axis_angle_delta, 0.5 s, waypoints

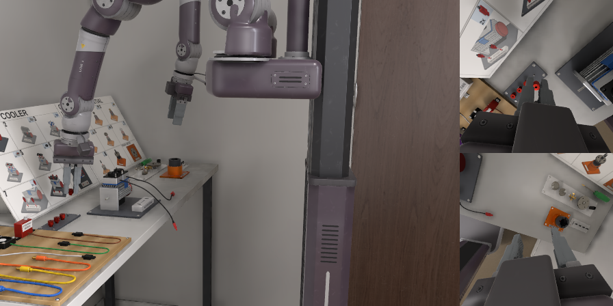R 321 -305 984, 24 -12 -96, 48 -85 22, 52. L 506 65 839, 15 -5 -99, -87 -49 -11, 12. Base. Camera -41 1166 1159, 12 -97 -19, -99 -12 1

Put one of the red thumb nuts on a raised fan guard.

right position: 0.0 0.0 0.0
left position: -3.4 -2.6 7.1; rotation: -0.28 -0.13 0.95 25.8; gripper: 0.8
base: 0.0 0.0 0.0
